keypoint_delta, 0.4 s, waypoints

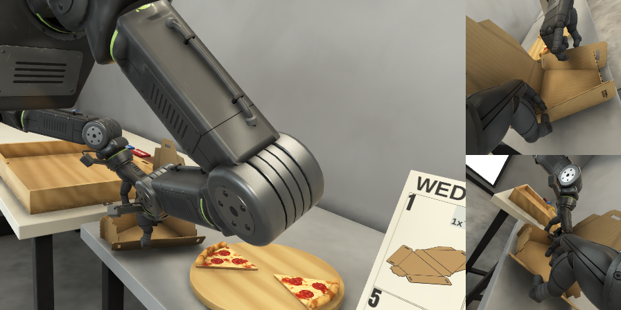R -159 351 789, -9 96 26, -31 -28 91, 25, tips 14 14 90, 13 66 92, 5 37 62, -8 34 55, -18 33 50. L -196 355 919, 1 100 0, -97 0 24, 0, tips 12 -26 91, 17 -37 89, 5 -37 53, -8 -36 47, -18 -35 43. Base. Camera 1190, 1 21 98, 100 -7 0

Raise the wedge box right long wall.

R496488512488493534492485523t499504498i500500499m500500501r499500500l500500500 L500502498501500501501500501t502495497i502507495m500500500r500500500l500500500 B500500500
